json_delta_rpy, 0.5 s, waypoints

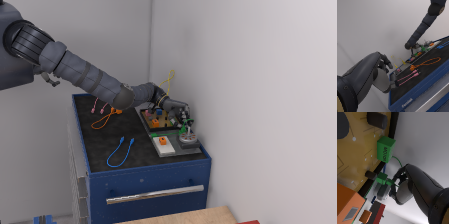R 565 -451 57, -45 -80 -40, 88 -48 -4, 0, tips 15 37 106, 18 58 109, 7 45 63, -10 43 56, -22 42 51. L 366 115 123, 50 -55 -67, -44 50 -74, 8, tips 17 -30 106, 18 -64 108, 6 -43 74, -10 -40 66, -21 -39 60. Base. Camera -523 -1375 841, 65 61 -45, 70 -71 6

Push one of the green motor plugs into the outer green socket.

{"right": {"position": {"x": 2.2, "y": 4.3, "z": -1.9}, "rotation": {"roll": 0.0, "pitch": 0.3, "yaw": -0.1}, "thumb": {"thumb_x": 3.1, "thumb_y": 10.5, "thumb_z": -5.9}, "index": {"index_x": 2.0, "index_y": -13.4, "index_z": -6.9}, "middle": {"middle_x": 0.0, "middle_y": 0.2, "middle_z": -0.2}, "ring": {"ring_x": -0.1, "ring_y": 0.3, "ring_z": -0.3}, "little": {"little_x": 0.1, "little_y": 0.0, "little_z": -0.8}}, "left": {"position": {"x": 0.9, "y": -0.3, "z": -0.1}, "rotation": {"roll": 0.0, "pitch": 0.1, "yaw": 0.0}, "thumb": {"thumb_x": -0.2, "thumb_y": 0.0, "thumb_z": 0.1}, "index": {"index_x": -0.2, "index_y": 0.5, "index_z": -0.2}, "middle": {"middle_x": 0.0, "middle_y": -0.2, "middle_z": 0.3}, "ring": {"ring_x": -0.1, "ring_y": 0.1, "ring_z": 0.1}, "little": {"little_x": 0.2, "little_y": 0.0, "little_z": 0.0}}}
